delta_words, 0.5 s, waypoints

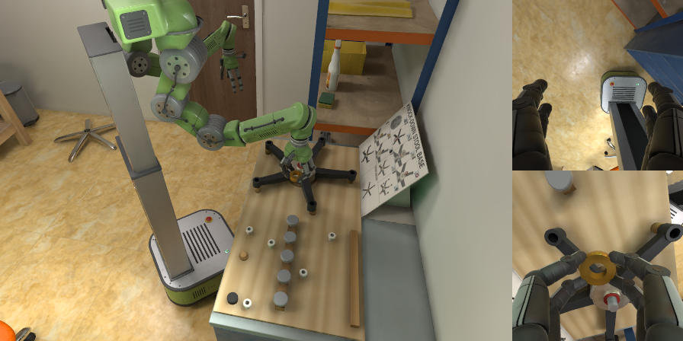R 128 847 851, 0 100 -1, -85 0 53, 27, tips 20 -21 145, 18 22 145, -18 22 145, -18 -22 145. L -142 828 1490, 0 100 0, 48 0 -88, 126, tips 18 74 147, 18 -74 147, -18 -74 147, -18 74 147. Base. Camera 991, -1 70 72, 100 2 0

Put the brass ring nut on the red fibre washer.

R right 30 down 3 away 101 ccw 45 close 15t498527487i501460477m501459477r501540477 L right 0i500500500m500500500 B500500500
